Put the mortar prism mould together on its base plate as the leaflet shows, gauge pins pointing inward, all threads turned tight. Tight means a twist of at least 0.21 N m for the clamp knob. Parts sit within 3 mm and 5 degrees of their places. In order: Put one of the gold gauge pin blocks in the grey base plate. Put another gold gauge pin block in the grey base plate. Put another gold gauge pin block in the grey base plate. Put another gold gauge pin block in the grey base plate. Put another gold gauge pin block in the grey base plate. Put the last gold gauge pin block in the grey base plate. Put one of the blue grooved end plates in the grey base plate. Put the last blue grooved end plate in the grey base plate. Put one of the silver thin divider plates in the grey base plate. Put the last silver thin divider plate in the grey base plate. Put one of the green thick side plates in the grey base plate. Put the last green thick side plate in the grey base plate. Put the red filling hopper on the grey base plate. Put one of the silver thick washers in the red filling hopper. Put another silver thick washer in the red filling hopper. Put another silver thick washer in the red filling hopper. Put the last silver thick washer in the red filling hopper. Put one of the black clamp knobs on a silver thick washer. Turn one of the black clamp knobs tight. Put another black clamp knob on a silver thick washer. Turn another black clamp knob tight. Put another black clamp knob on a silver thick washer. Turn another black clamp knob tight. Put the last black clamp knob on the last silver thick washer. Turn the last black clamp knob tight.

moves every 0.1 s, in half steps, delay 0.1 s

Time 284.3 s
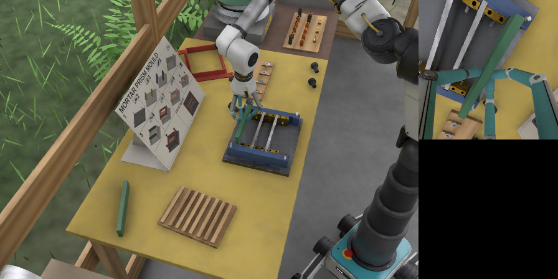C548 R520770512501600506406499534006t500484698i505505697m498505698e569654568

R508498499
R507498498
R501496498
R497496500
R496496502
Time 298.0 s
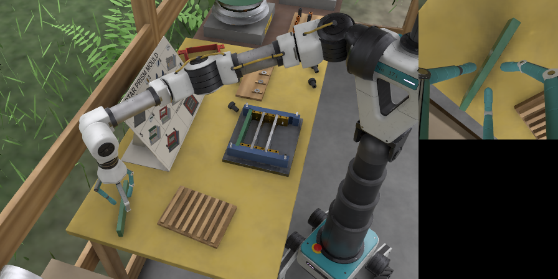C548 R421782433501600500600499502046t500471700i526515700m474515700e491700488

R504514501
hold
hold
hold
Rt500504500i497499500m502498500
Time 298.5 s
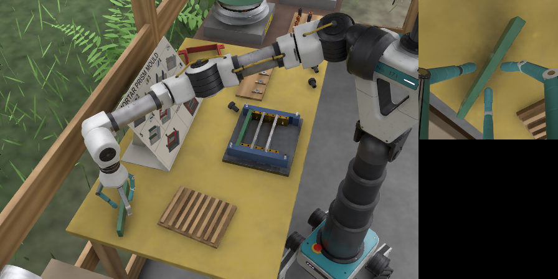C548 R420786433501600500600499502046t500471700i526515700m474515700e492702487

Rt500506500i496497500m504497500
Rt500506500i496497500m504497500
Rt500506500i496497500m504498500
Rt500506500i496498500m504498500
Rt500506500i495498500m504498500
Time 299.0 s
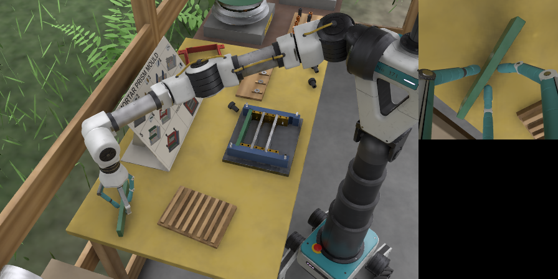C548 R420786433501600500600499502032t500479700i520511700m479512699e492702487

Rt500506500i496498500m504498500
Rt500501500i496498500m504498500
Ri496497500m504498500
Ri496497500m504498500
Ri496497500m504498500
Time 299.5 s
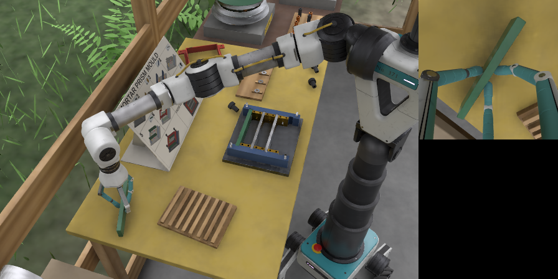C548 R420786433500600500600500502021t500483700i514508700m485508699e492702487

Ri495497500m504497500
Ri501500500m504497500
Ri501500500m505497500
hold
Rm505496499
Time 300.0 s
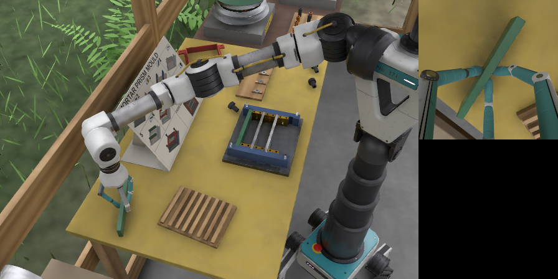C548 R421786433501600500600499502016t500482700i512508700m491507700e492702487

Rm505495499
Rm505495499
Rt500508497i491495497m508493496
Rt500520493i477487490m521486489
Rt500530487i467480482m532479480
Rt500532486i471479483m531476479
Rt500531487i473479484
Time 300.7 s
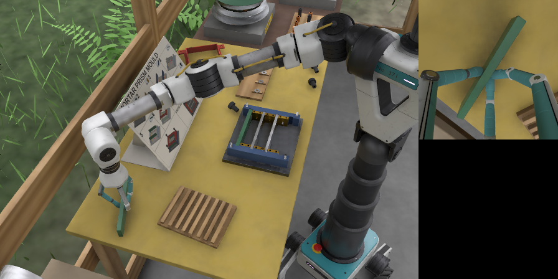C548 R420787433501600500600499502007t500485698i505506698m497506698e492702487

Rt500529488m530475480
Ri474478484
Rm530474480
R504490501
R504478501
R503460500t500530488i474477484m529473480
R504432498
R507404498m527473481
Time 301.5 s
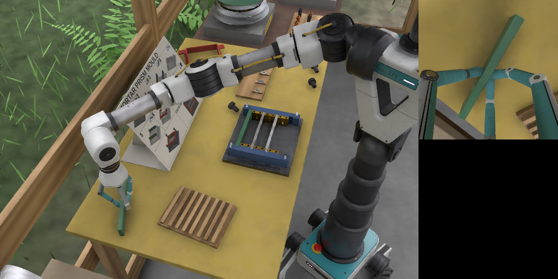C548 R420785433501600500600499502006t500485699i506505698m498505698e492701488

R522376495
R539364491499496502500
R580392478499492502500t500531487i474478484m526472481
R618432468500488500500
R648468459501484498500
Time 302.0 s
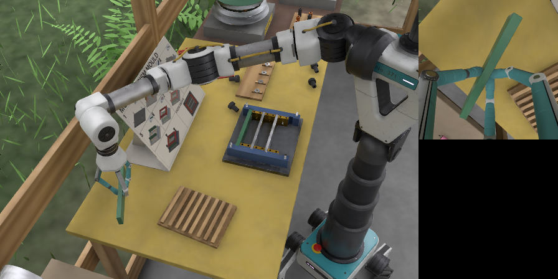C548 R425764431500600499600500504006t500484699i506504698m498504698e490694496

R659484455501484498500i475479485m525472482
R662490455500482500500
R663492456498482499500
R663492453500482497500i476479485m524471481
R662492455500482497500
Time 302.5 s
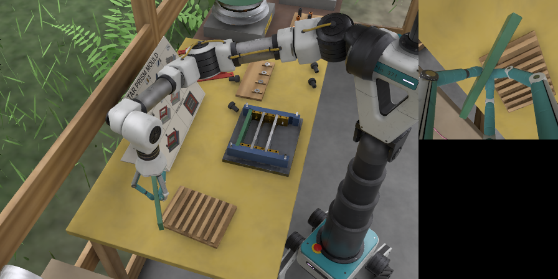C548 R456761423499600500599501516006t500484699i506504698m498504698e491698505

R663492453500482497500
R662492455500484500500i477479486m523471481
R662492455500482500500
R660492454500482500500
R660492454500482497500i478479487m522470482
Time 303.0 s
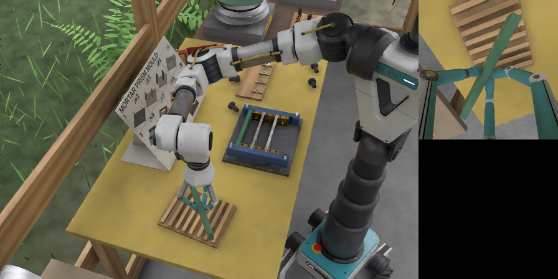C548 R489761413500600500596501528006t500483699i506504698m498504698e492703501

R659492455500484497500e503512437
R657492458501484498500e502504429
R650492460500484500500e500488425
R631492463500486500500t500533486i479480487m521470482e503490427
R611492470498488499500e506496440
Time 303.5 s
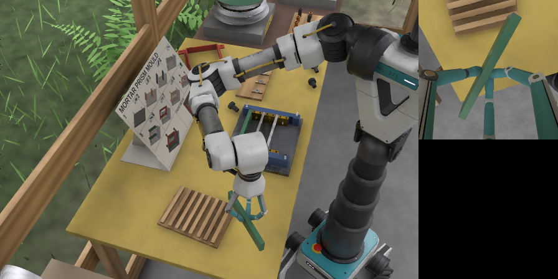C548 R521761404500600500592500539006t500483699i506503698m498503698e493705486

R583492478498490499500e508500452
R560492484i480480488m521469482e504494467
R536494491500496500500e500490482
Re498490493
R508492499
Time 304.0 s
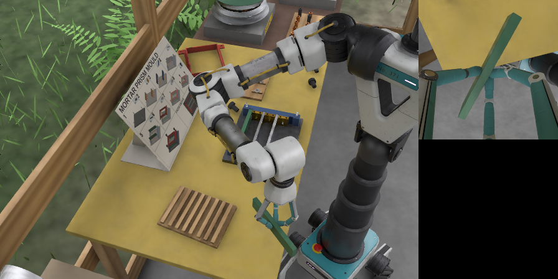C548 R538761399501600499589500545006t500483699i506503698m498503698e494704475

R504492501i481480488m520469482
hold
hold
Ri482479488
hold
R503494500
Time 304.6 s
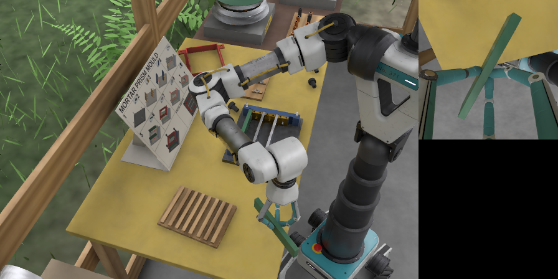C548 R539761399501600499589500545006t500482699i506503698m498503698e494704474

hold
Ri482479488m519470483
hold
hold
R503492500 B499499497
Ri483479488 B497497490
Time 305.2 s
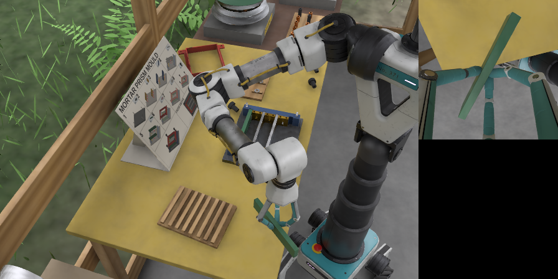C548 R539761399501600499589500545006t500482699i506502698m498503698e494704474

B494494479
R502492504 B490491467
B486489456
Ri484478489m519471484 B484487447
B481485439
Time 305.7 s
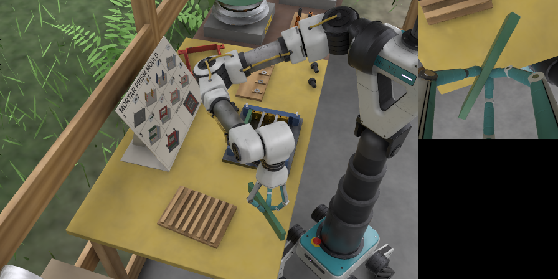C548 R533761416501600500594500535006t500482699i506502698m498503698e497704493

B479484433
B477483428
B476483424
B475482422
B476482422
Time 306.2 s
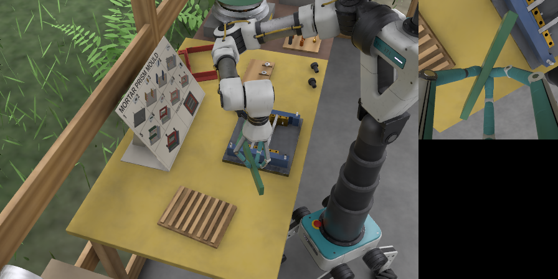C548 R527761456501600499600499509006t500482699i507502698m499503698e512704538

Rt500535485i484478488m517472484 B476483424
B477483427
B479484433
B482486439
B484488447
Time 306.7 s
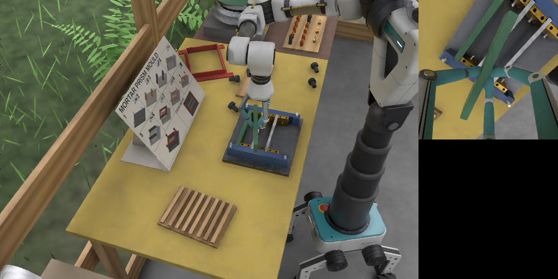C548 R533761497500600499598500481006t500482699i507502698m499503698e541704581

B487489457
B490492467
B493495478
B497498489
hold
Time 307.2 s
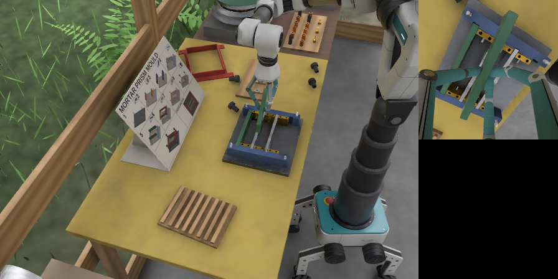C548 R540761516500600499595500468006t500482699i507502698m499503698e561704600

hold
hold
hold
hold
hold
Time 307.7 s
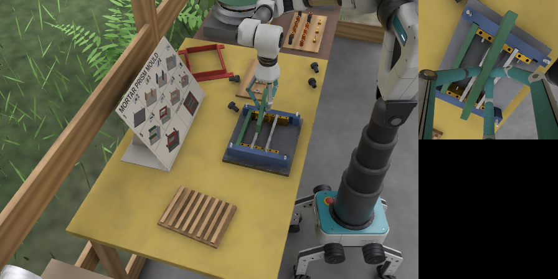C548 R539761516500600499595500468006t500482699i507502698m499503698e562704600

hold
Rm516472485
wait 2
R513494490
R524496481500502500500
R542498468499506502500
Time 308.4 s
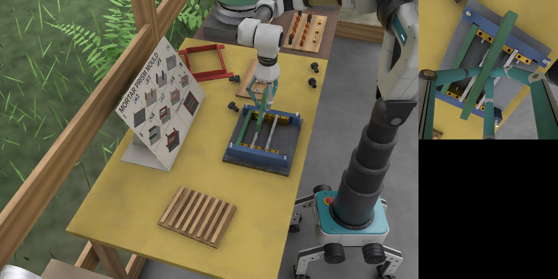C548 R539761516500600499595500468006t500482699i507502698m499503698e562704601

R557500453500508503500e485498480
R574502442500510503500e477494468
R582504435500510503500e475498458
R579512438500510500500e480514455
R567518447500510500500e488524459
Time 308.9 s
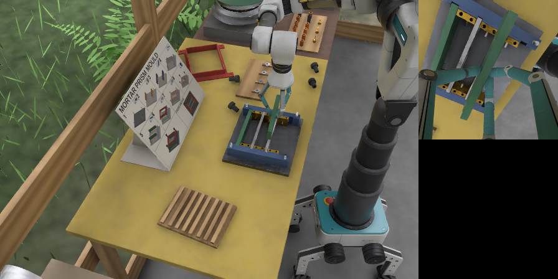C548 R551763507499600499593501463006t500482699i507502698m499503698e558704594

R548524464e496524473
R528522479e502520491
R513514490e504510501
Re503504505
hold
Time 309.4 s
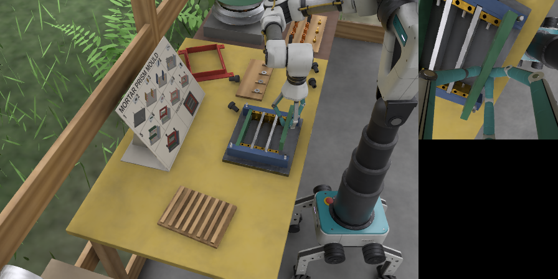C548 R560768500499600499591500459006t500482699i507502698m499503698e557709588

hold
hold
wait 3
R501494496
Rt500536484i483478488m515472486
hold
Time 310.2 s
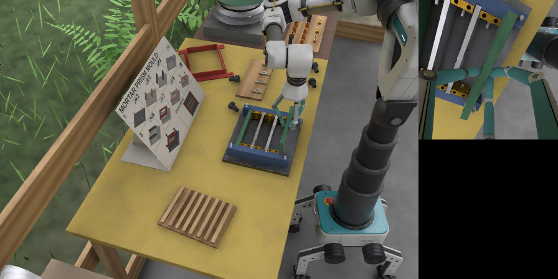C548 R560769500499600499591500459006t500482699i507502698m499503698e557709588

R503492497
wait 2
R504494498496500502500
R504496498492500504500
R503498500489502504500
R503500500490502502500
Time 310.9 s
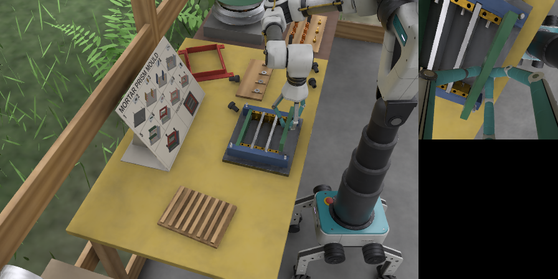C548 R560769499498600497591500459006t500482699i507502698m499503698e558710589

R501500498493502502500
R503502497
R501500498
R498500499
R500498500
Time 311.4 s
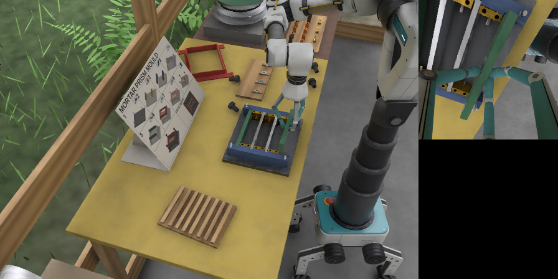C548 R560770499497600492591499458006t500482699i507502698m499503698e560711592

R504498498
R508496496
R509496495
R505496497
R501498498
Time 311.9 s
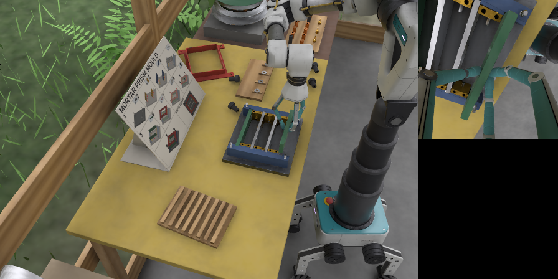C548 R560771499497600492591499458006t500482699i507502698m499503698e560711592

R497498500
R497496500
R500496500
R506496499
R507498501
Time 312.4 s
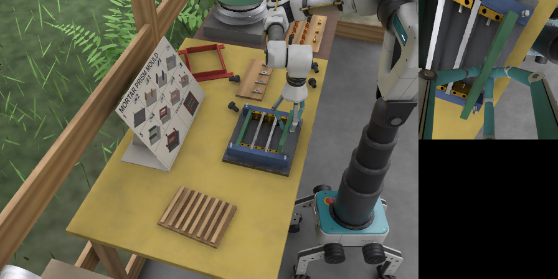C548 R560772499497600492591499458006t500482699i507502698m499503698e560712593

R509498502
R506498502503500500500
R502498501506500499500
R497498500507502498500
R497498500507504498500
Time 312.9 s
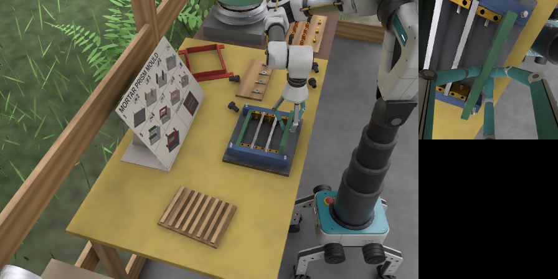C548 R560773499498600493591499458006t500482699i507502698m499503698e561712592

R500498500504502498500
R506496499503498500500
R508496499503494500500
R510494498503492500500
R506494499503496500500
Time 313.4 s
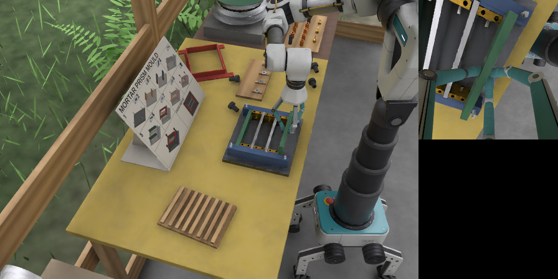C548 R560774499499600495591499459006t500482699i507502698m498503698e560712591

R501494498502502501500
R497496500502508501500
hold
hold
R504494498503498500500
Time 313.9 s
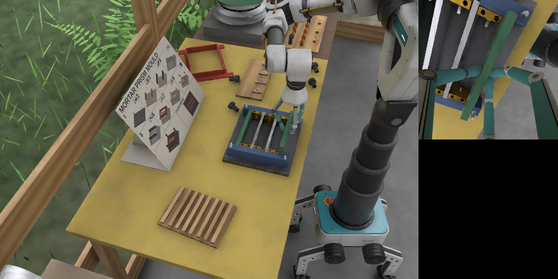C548 R560774499499600496591500458006t500482699i507502698m499503698e559712590

R505494497503494500500
R507494498
R504494498
R501494498500502500500
R498496499503506500500
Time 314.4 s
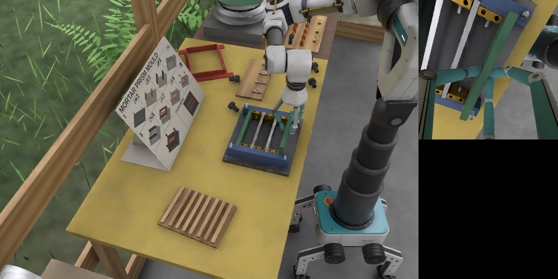C548 R560774499499600497592500460006t500482699i507502698m498503698e559712589

hold
R500496497
R503496497500498500500m514472486
R503496497
hold
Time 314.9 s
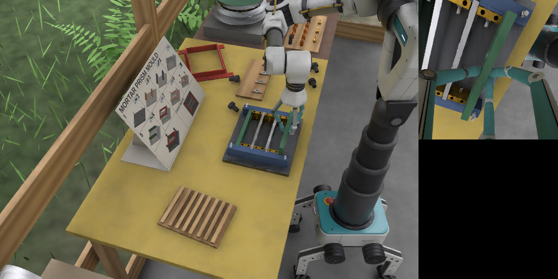C548 R560775499500600498591500458006t500482699i507502698m499503698e559712589

hold
hold
R503502497503500500500
R501512496
R500520497503500497500
R501522498501500498500
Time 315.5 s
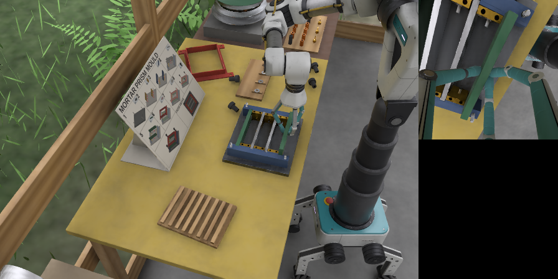C548 R560776499500600498591499459006t500482699i507502698m499503698e559713588

R501522498
R501522498
R503514497t500537484m514473487
hold
hold
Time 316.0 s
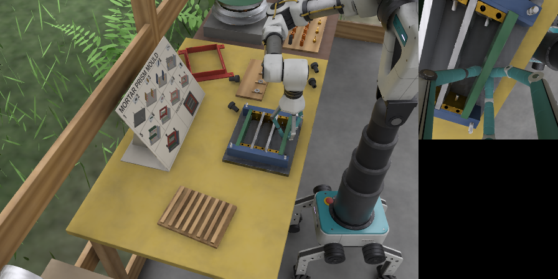C548 R560782499501600499591498459006t500482699i507502698m499503698e560716588

hold
hold
R501498498t500519493i491489495m509489494
Rt500499500i500500501m500500501
Ri501500500m499500500
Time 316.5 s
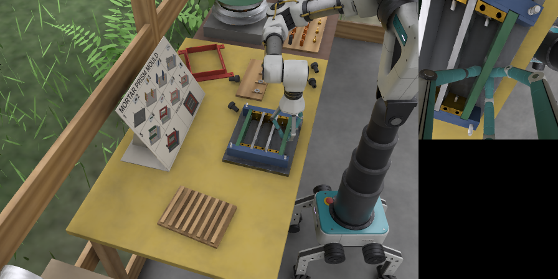C548 R560782499501600499591498459007t500482699i507503698m498503698e560716588

Rt500499500i501500500m498500500
R501498498t500499500i502500499m498500499
Rt500498499i502500499m498500499
Rt500491500i512507500m487505500
Rt500490500i516510500m478510500
Rt500493501i512508501m480509501
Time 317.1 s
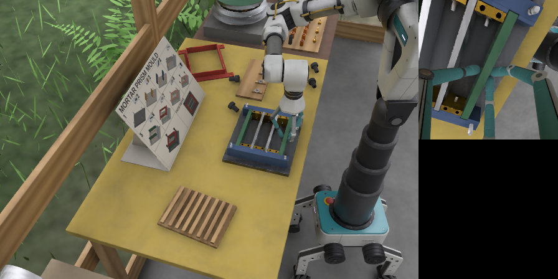C548 R560782499501600499591499459018t500476699i512505698m493506698e560716588

Rt500499501i504503501m491504501
Rt500503501m500500501
Rt500504500
Ri499500500
hold
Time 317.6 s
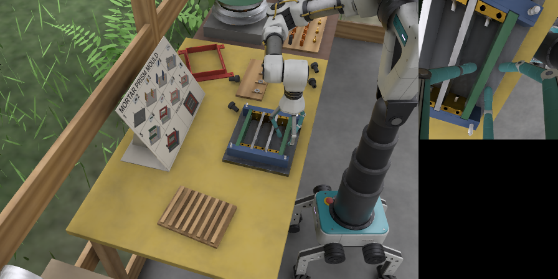C548 R560782499501600499591499459042t500472700i523513699m477514700e560716588

hold
R501478498
R502456501500498500500
R490428518500490500500
R477416541500478500500t500498500i502502500m498501500
R453434575500460500500t500492500i507504500m493504500
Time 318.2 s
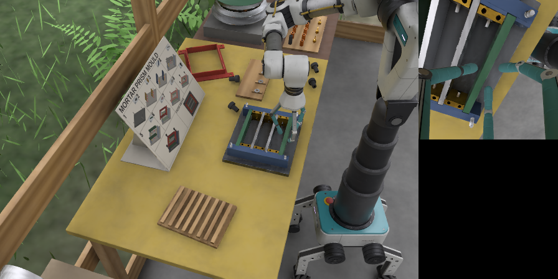C548 R560777500501600499592499460040t500473700i523513699m477514700e559713589

R435460604500444500500t500487500i512507500m488506500
R422484622500434500500t500484500i514508500m486508500
R417494631500430500500t500483500i515509500m485509500
R416496633500428503500t500483500i515509500m485509500
R418498634500428503500t500483500i515509500m485509500
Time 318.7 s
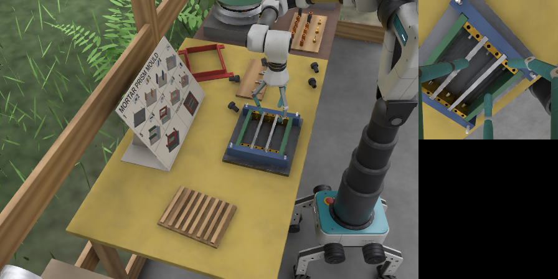C548 R546768520501600499600499497078t500454700i539523700m461523700e566702607

R417496631500426503500t500483500i515509500m485509500
R416498633502426501500t500483500i515509500m485509500
R416498633502426501500t500484500i515509500m485508500e548464552
R416498633502428501500t500484500i515508500m485508500
R416496633500428503500t500484499i515508499m485508499
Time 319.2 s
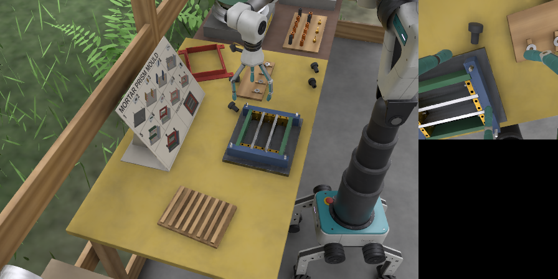C548 R528768548501600499588499547135t500426700i563537700m436537700e578695622

R419496633500426503500t500484499i515508499m485509499
R419496633500426503500t500489500i510506500
R416496633500426503500
R417498631502428501500
R416498633502428501500
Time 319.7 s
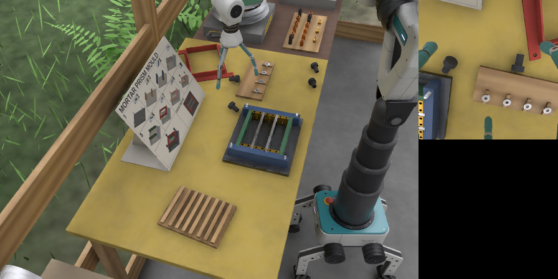C548 R510768576501600499553500585175t500404700i584548699m416549699e583690627

R419498633502426501500
R419498630500428503500
R425498622500432503500
R434502609502440501500
R452510580503454503500
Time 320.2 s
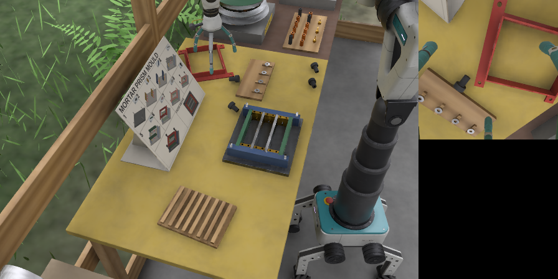C548 R492769604501600499505501600175t500404700i584548700m416549699e579689624

R468516551503468503500
R486512527
R497506510
hold
R503498497
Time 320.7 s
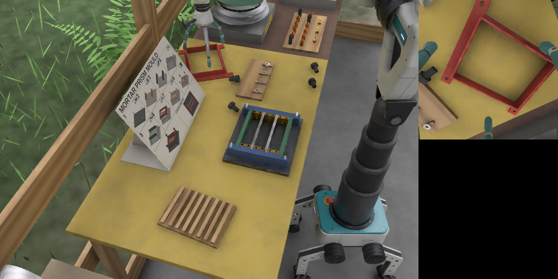C548 R485771616501600500483500598175t500404700i584548700m416549699e574690620

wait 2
Rt500498499i501501499m499500499
Rt500491495i508504495m493504495
Rt500481489i516509489m484509489
Rt500477486i521512485m479512486
Rt500482489i517510488m483510488
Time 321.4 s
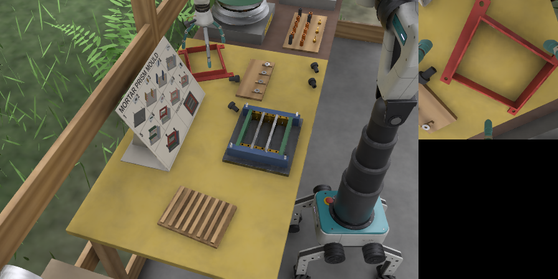C548 R485771616500600500483500598175t500394694i591553695m409552694e574690620

Ri509505493
Ri503502497
Rt500499499
hold
R501506498t500506502i495497502m506497502
R502520501t500512507i490494507m511494507
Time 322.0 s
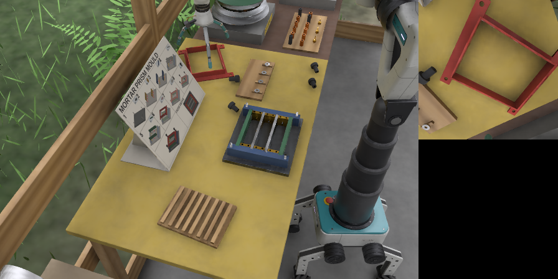C548 R485771616500600500483500598175t500375683i607562682m392562682e574690620

R499538504t500513508i489494508m510494507
R499552507t500503500i497498501m503498501
R499558507t500514505i483490508m517490508
R500556503t500503502i497498503m503498503
R503550500t500510505i489494506m510494505
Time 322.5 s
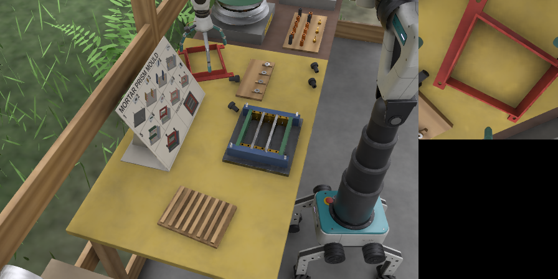C548 R484780617501600500483500598175t500390689i595555689m406555689e573693618

R504542498t500517506i478487507m521488507
R504532498t500497499i504502498m496502499
Rt500497502i506503501m495503502
Rt500489497i514509496m486509496
Rt500495498i506504497m494504497
